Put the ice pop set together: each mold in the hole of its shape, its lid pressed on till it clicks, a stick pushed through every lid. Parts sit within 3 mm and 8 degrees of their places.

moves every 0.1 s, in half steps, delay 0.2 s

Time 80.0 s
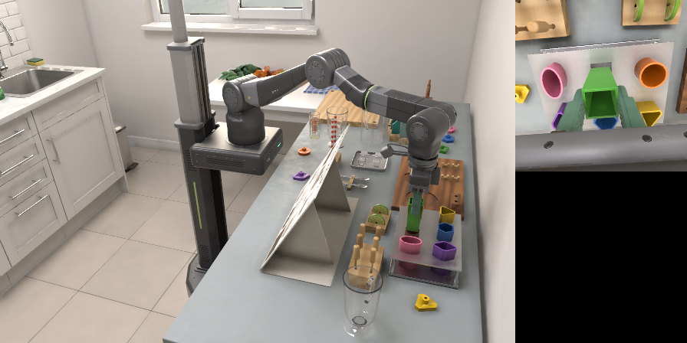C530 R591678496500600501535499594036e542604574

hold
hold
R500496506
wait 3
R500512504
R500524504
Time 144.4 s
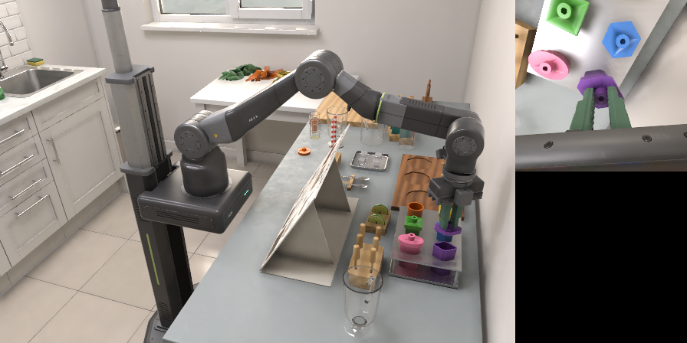C530 R604677473499600501599500517015e531593524

R498500500
hold
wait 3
R496498504
hold
hold
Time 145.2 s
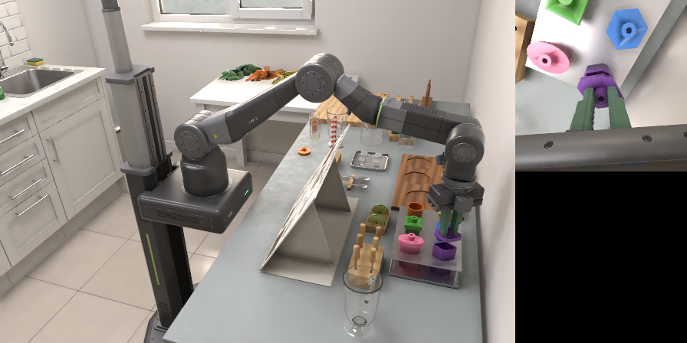C530 R604678472499600500599500517015e531594523

hold
R498516502500502500500
R498532502500504498500
R500532500
R498522500500500500500
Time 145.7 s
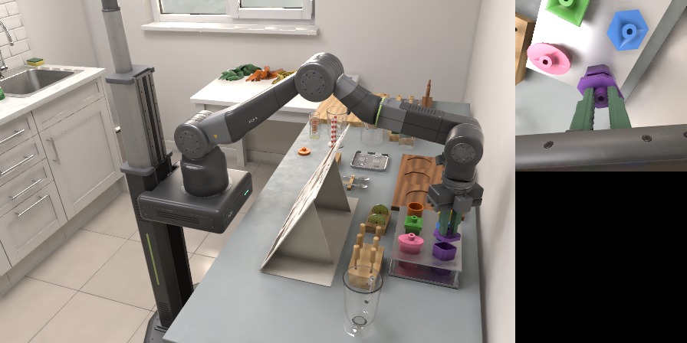C530 R603681472499600500599500516015e531595523

R498516502
R498514502
R498514502
R498514502
R498514502
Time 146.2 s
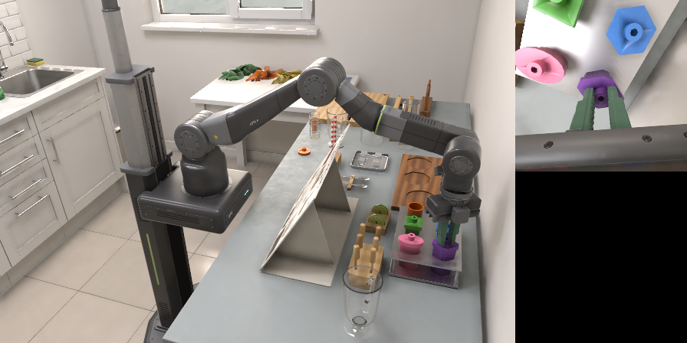C530 R604687472500600500599500516015e533597523

R498518502
R498518502
hold
R498508502
R496500502
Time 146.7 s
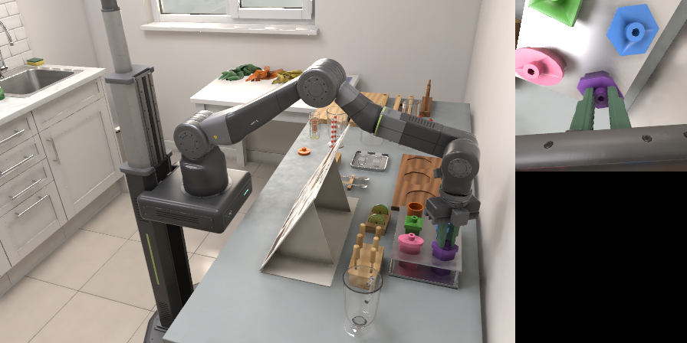C530 R604688472500600500599500515015e533597522

R496498502
hold
hold
R498498502500500500516
hold
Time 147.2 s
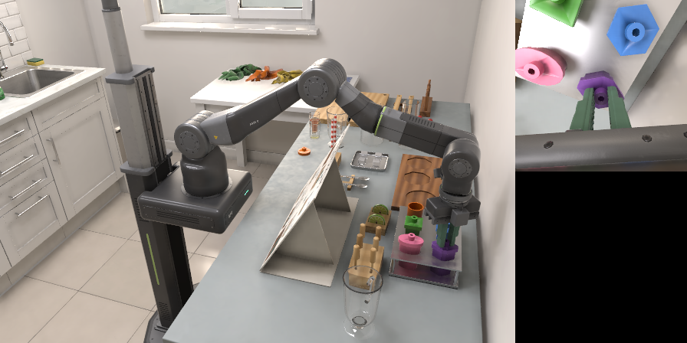C530 R604688472500600500599500516015e532597523

hold
hold
hold
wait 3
R498486502
R498466504
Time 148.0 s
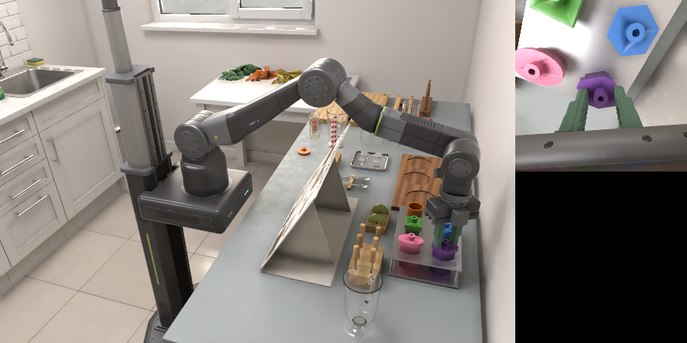C530 R604688472500600500599500516031e532597523

R492448518
R482440542
R472440566
R464448584
R461454594500498500500
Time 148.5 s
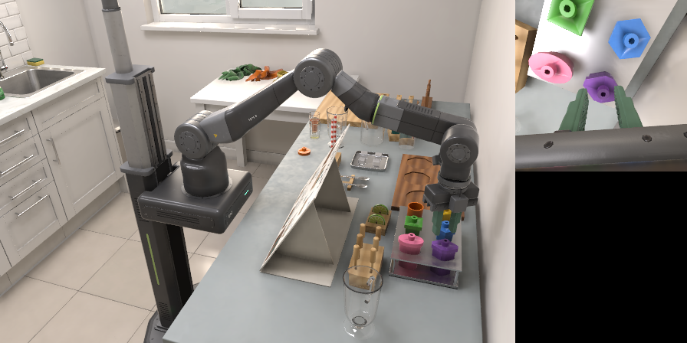C530 R601677478500600500599500516031e527585528

R461456596
R461456596
R459456594500498500500
R459456594
R459456596
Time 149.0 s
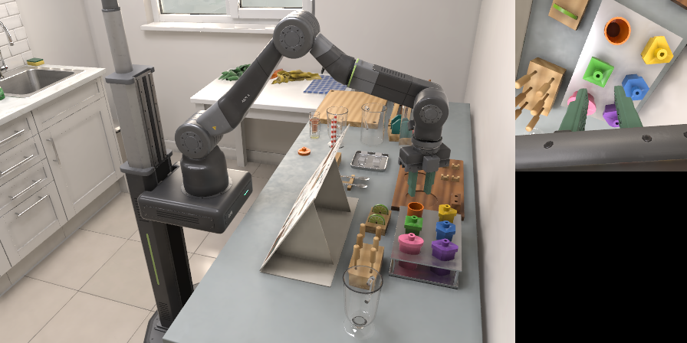C530 R591664503500600500599500517031e514565544

R459458596
R461456594500498502500
R461456594
R459456594
R459456594502498500500
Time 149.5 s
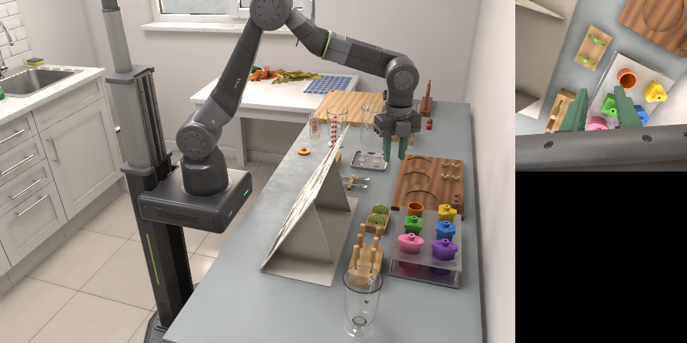C530 R581653529500600499598500518031e499553557

R459458594
R459460594
R459462594
R459472598502498500500
R457488600
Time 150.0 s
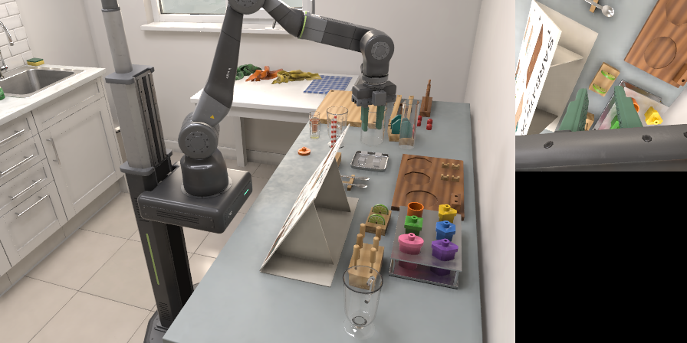C530 R570642555500600500598500519031e484546566

R457504600
R459518598500498502500
R459526598
R459530598502498500500
R457532596
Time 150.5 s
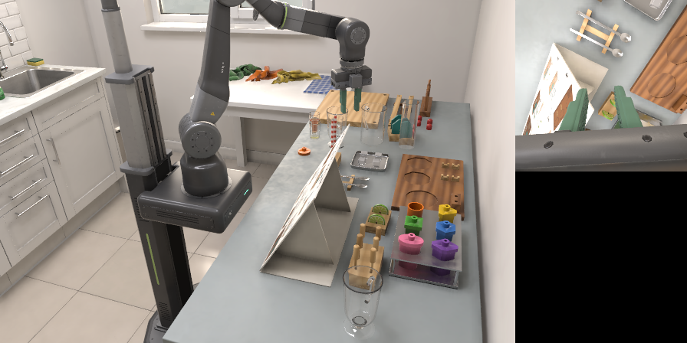C530 R559642582500600499598501521031e475543573

R459532594
R459534596
R459534596502498500500
R461540592
R464548586
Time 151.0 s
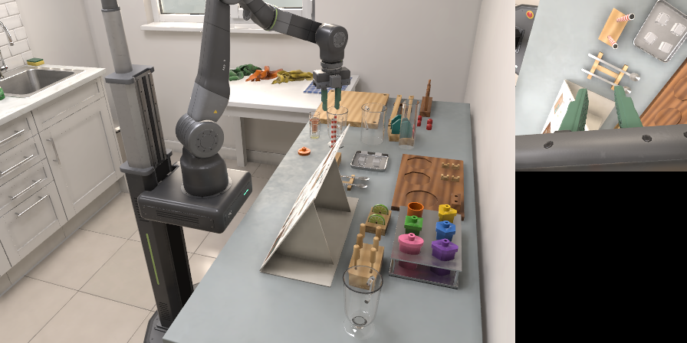C530 R548651609500600500598500521031e474544582

R468564576500498500500
R472578566
R476588560
R478590556
R476588554
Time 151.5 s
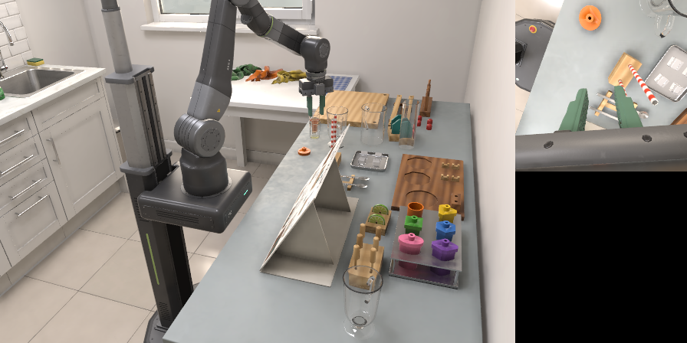C530 R539668630500600499597500523031e479550597

R476586554502498500500
R480580548
R484572540
R488558528
R492544516
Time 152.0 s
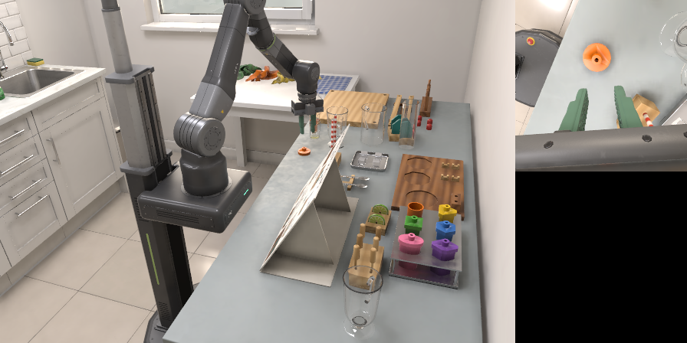C530 R533692645500600499597500524031e486561614

R496526506
R498510502
hold
hold
hold
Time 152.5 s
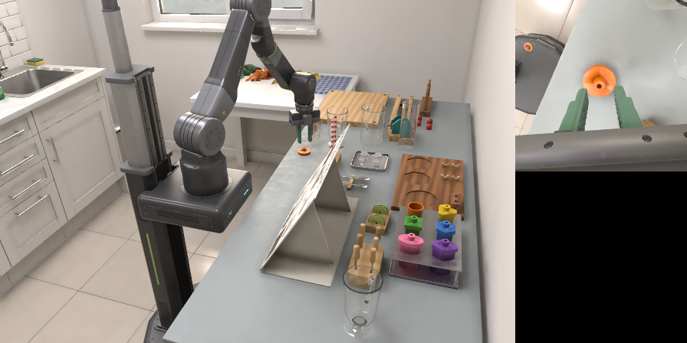C530 R532700648500600500597500524031e488565619

hold
R500500496
R500500494
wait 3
R498514498
R496528500
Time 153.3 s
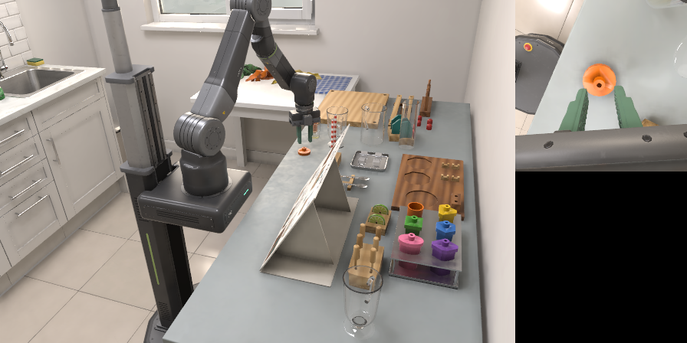C530 R532700648500600500597500524031e489565619

R496534500
R496532498
R498524498
R500512498
R500504498
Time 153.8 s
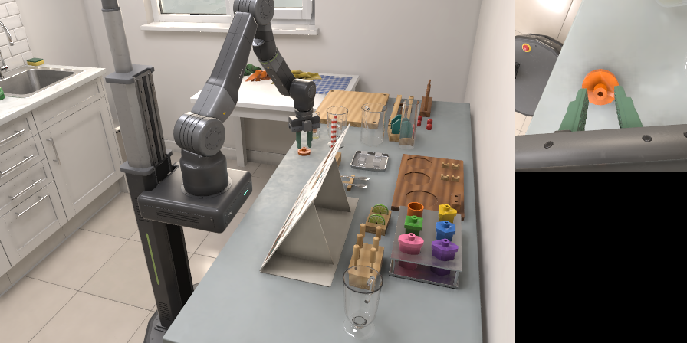C530 R531708648500600500597500524031e491570623

R498502498
hold
hold
R500498498500500500469
hold
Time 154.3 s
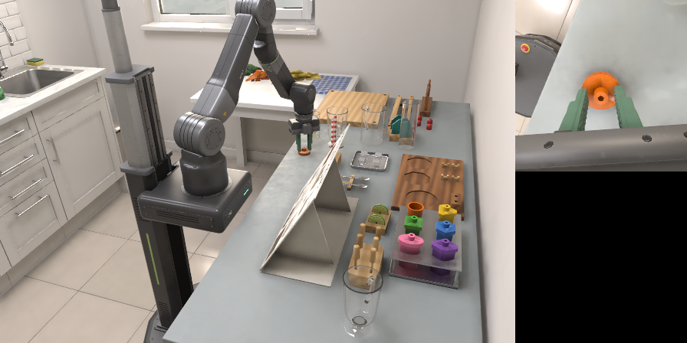C530 R531709648500600500597500524031e492570623

hold
hold
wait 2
R498496500
R498478498
R502456496
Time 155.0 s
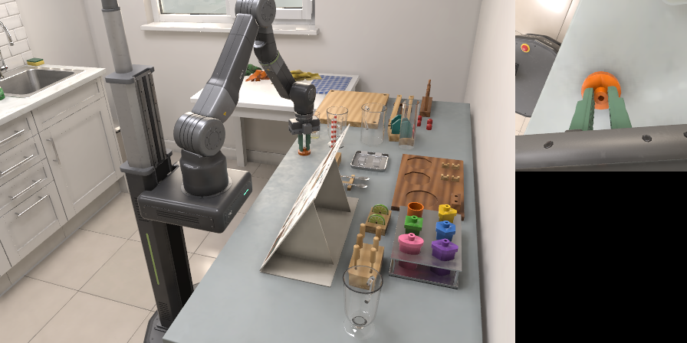C530 R531709648500600500597500524016e492570623

R508434490
R514418484
R522408472
R530406464
R534404462
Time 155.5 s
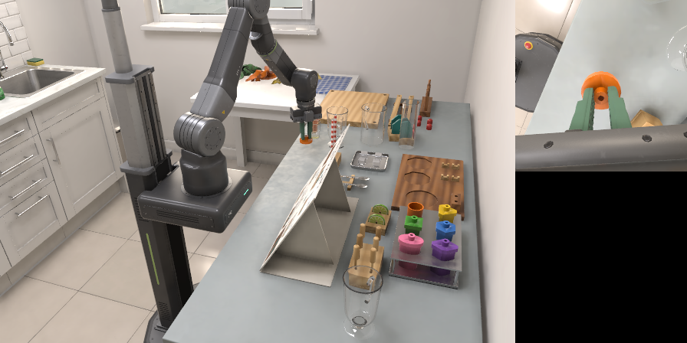C530 R534691645500600500597500524016e486559612

R534404462
R532404460
R532406460
R534410456
R540420448
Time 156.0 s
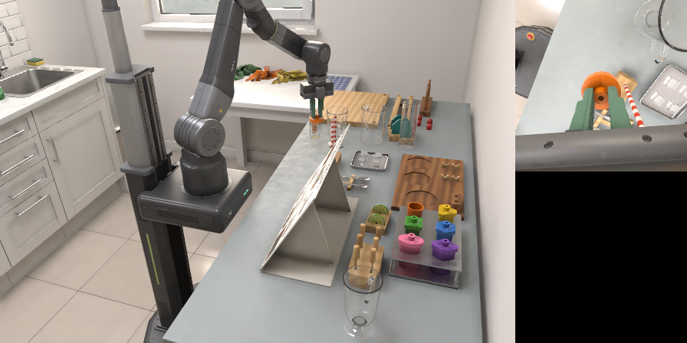C530 R544665634500600500597500524016e480550596

R550446434
R558476420
R560494412
R560502410
R556510410
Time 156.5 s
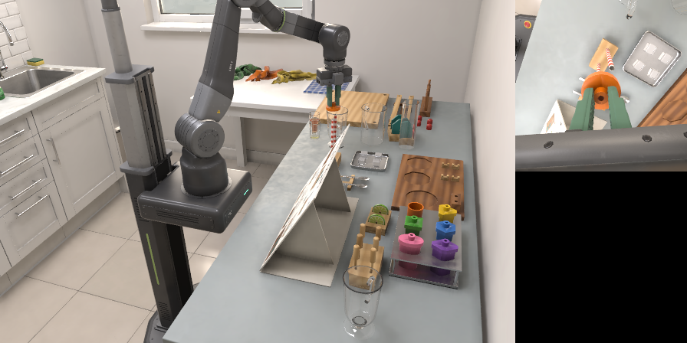C530 R558653616500600500597500524016e483548587

R555516408
R553520408
R549522406
R547522406
R545522404
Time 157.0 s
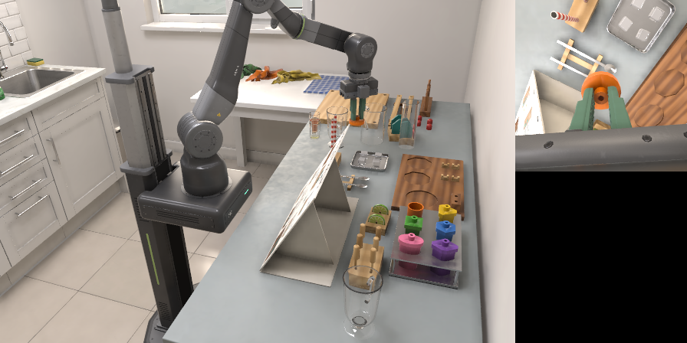C530 R574657591500600500597500524016e494552580

R543520404
R539520402
R537520402
R533522400
R531522400
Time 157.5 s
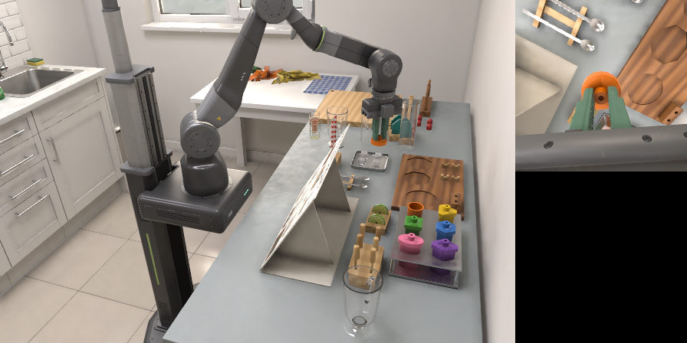C530 R586663565500600500597500524016e506558571

R529520400
R527520398
R525520398
R523520400
R519520404
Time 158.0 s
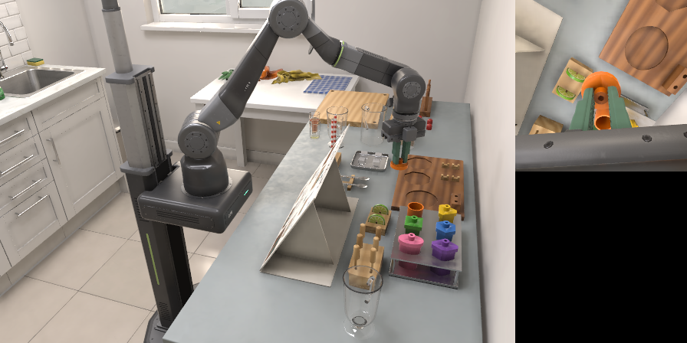C530 R594670537500600500597500524016e516565558

R514520416
R510522432
R506524454
R502524472
R500514488
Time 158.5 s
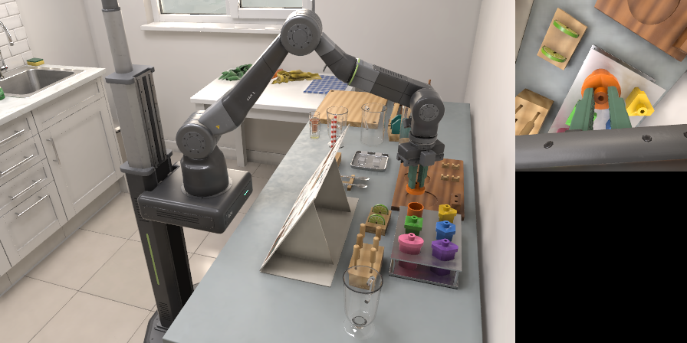C530 R599676517500600500597500524016e523573548

hold
R498498500
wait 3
R496498502
hold
hold
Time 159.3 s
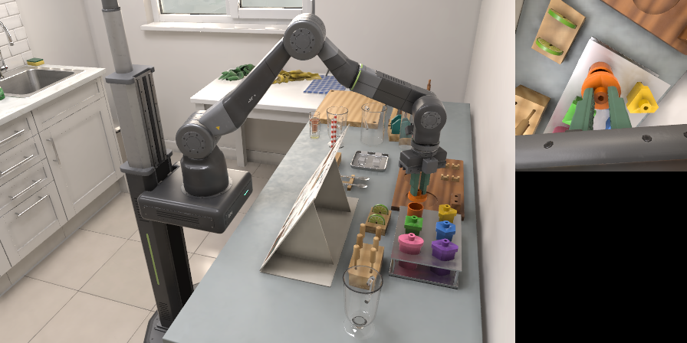C530 R599678515500600500597500524016e524574547

hold
R498516500
R498532500
R498534500502500500500
R498524500
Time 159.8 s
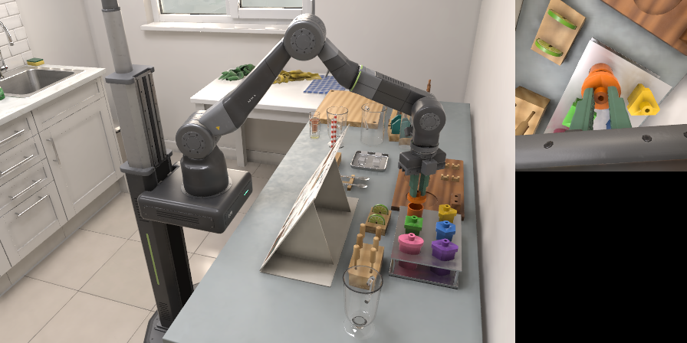C530 R599682515500600500597500524016e525575547

R496516500
R496514500
R498514500
R500514500
R498512502
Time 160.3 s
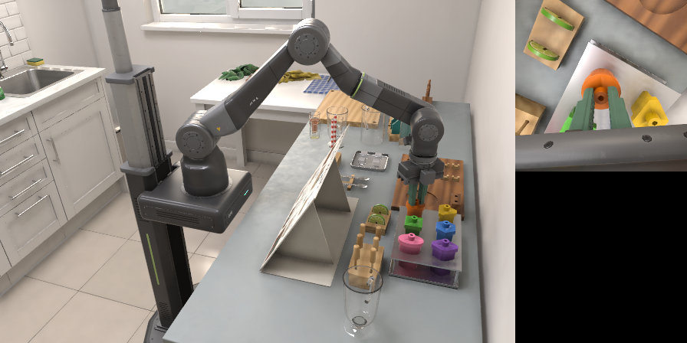C530 R598687515500600501597500524016e527578546

R498516502
R498516502
R498514502
R496508502
R496500502
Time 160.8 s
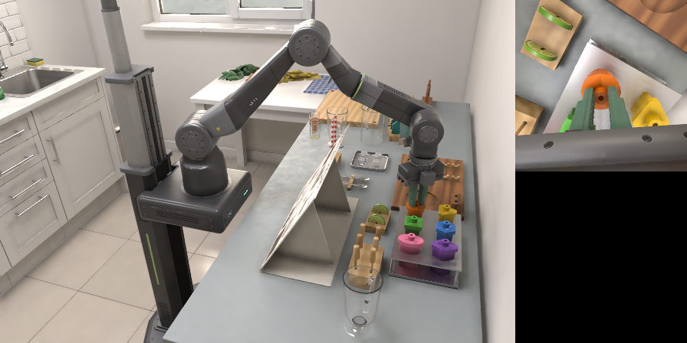C530 R599688515500600500597500524016e528578546

R496498502
hold
hold
hold
R498498500500500500514
hold
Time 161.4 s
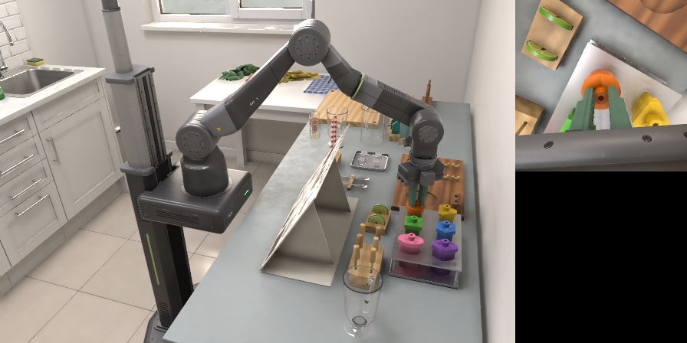C530 R599688515500600500597500524016e527578546

hold
hold
hold
hold
R498488500
R496468498
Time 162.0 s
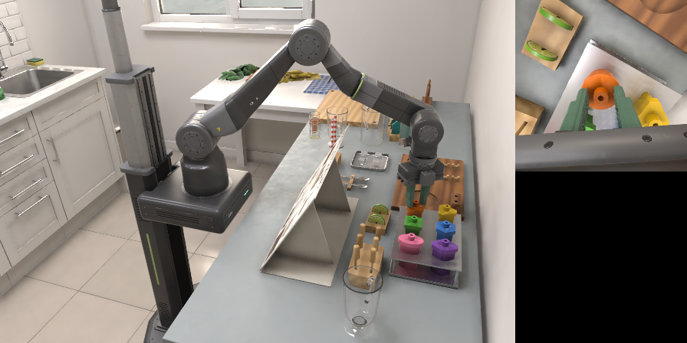C530 R599688515500600500597500524030e527578546

R482454486500498500500
R460454468500496500500
R438464448500494500500
R422480436500494500500
R418490432500494500500
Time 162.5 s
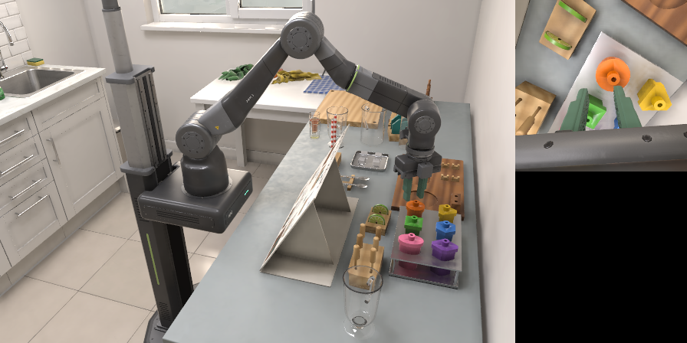C530 R591678509500600500596500526030e520571544

R418492432498494500500
R424494436498494500500
R436498446500494502500
R452506460500496502500
R468516474
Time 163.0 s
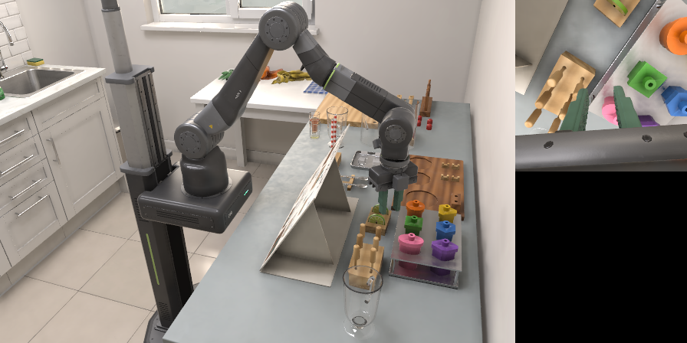C530 R571676491500600500595500532030e509564535

R480516486500498500500
hold
hold
hold
R498498500
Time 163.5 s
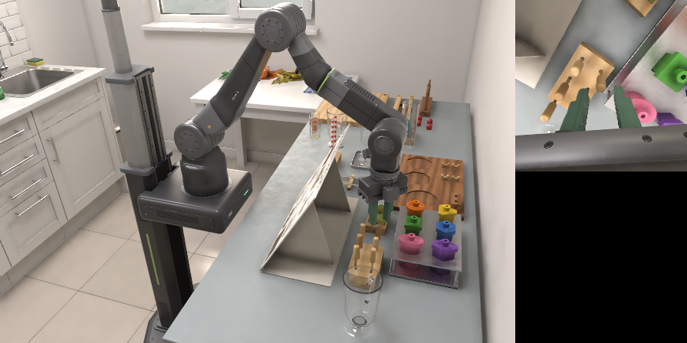C530 R566679487500600501594500533030e508564533

R498500500
R498514500
R498528500498500500500
R498536500
R498538502
R498532502
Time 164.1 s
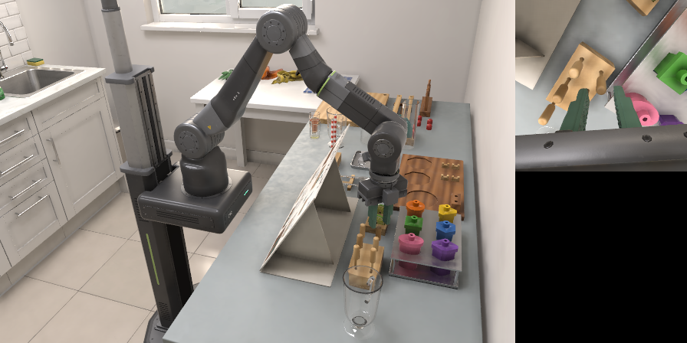C530 R566683486500600500594500533030e511566532

R498520502
R498508502
hold
hold
R500500500500500500470
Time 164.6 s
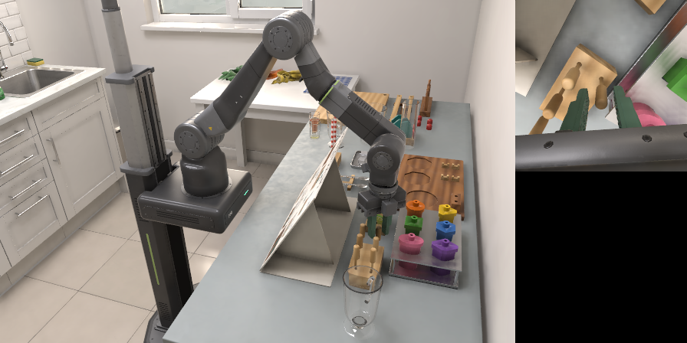C530 R566690487500600500594500533030e513569531

hold
R498498500
hold
hold
hold
hold
